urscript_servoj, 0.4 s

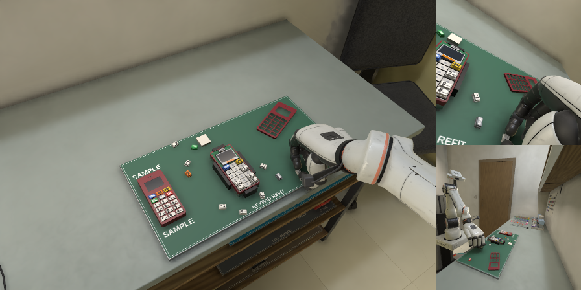R joints 24 -7 126 9 23 -26, 556 -174 10, 7 -2 -100, 96 -28 8, 0, tips 24 50 155, 26 81 157, 9 61 98, -14 57 88, -30 57 79. Torso joints 331. Base. Camera 262 267 688, 53 -35 -77, -50 -86 5
servoj([0.4175, -0.1140, 2.1985, 0.1606, 0.4056, -0.4519])
rq_move(255)
set_thumb([0.024, 0.050, 0.155])
set_index([0.026, 0.081, 0.157])
set_middle([0.009, 0.061, 0.098])
set_ring([-0.014, 0.057, 0.088])
set_little([-0.030, 0.057, 0.079])
set_torso([0.331])
set_base([0.000, 0.000, 0.0000])

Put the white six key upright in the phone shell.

servoj([0.4165, -0.1260, 2.1881, 0.1379, 0.4306, -0.4403])
set_thumb([0.025, 0.053, 0.154])
set_index([0.027, 0.078, 0.155])
set_middle([0.009, 0.062, 0.095])
set_ring([-0.014, 0.058, 0.085])
set_little([-0.030, 0.057, 0.077])
